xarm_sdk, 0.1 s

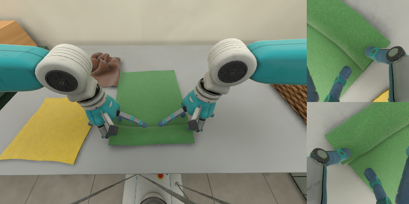R 310 -112 58, -9 14 -99, 96 26 -5, 33, tips 0 -23 123, 95 0 110, 0 23 123, -96 0 109. L 294 120 57, -7 -14 -99, -99 12 6, 33, tips 0 23 123, 96 0 108, 0 -23 123, -92 0 112. Base. Head 0 54. Camera 148 0 394, 58 0 -81, 0 -100 0
right.set_servo_cartesian([309.7, -112.2, 58.4, -177.0, -8.9, 104.6])
right.set_gripper_position(225)
right.move_thumb(0.0, -23.5, 123.1)
right.move_index(95.1, 0.0, 109.6)
right.move_middle(0.0, 23.3, 123.4)
right.move_ring(-96.0, 0.0, 108.6)
left.set_servo_cartesian([293.6, 120.3, 57.5, 176.7, -8.7, -96.6])
left.set_gripper_position(221)
left.move_thumb(0.0, 23.0, 122.9)
left.move_index(96.4, 0.0, 108.1)
left.move_middle(0.0, -23.2, 123.2)
left.move_ring(-92.0, 0.0, 112.2)
base.move(0.0, 0.0, 0.0)
head.move(-0.1, 54.4)

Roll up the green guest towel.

right.set_servo_cartesian([302.0, -110.2, 58.1, -180.9, -7.8, 108.1])
right.set_gripper_position(234)
right.move_thumb(0.0, -23.0, 123.1)
right.move_index(96.0, 0.0, 108.8)
right.move_middle(0.0, 23.4, 123.4)
right.move_ring(-96.3, 0.0, 108.4)
left.set_servo_cartesian([286.0, 118.5, 57.2, 181.1, -7.1, -99.7])
left.set_gripper_position(224)
left.move_thumb(0.0, 22.3, 122.7)
left.move_index(96.2, 0.0, 108.0)
left.move_middle(0.0, -22.9, 123.2)
left.move_ring(-95.9, 0.0, 108.3)
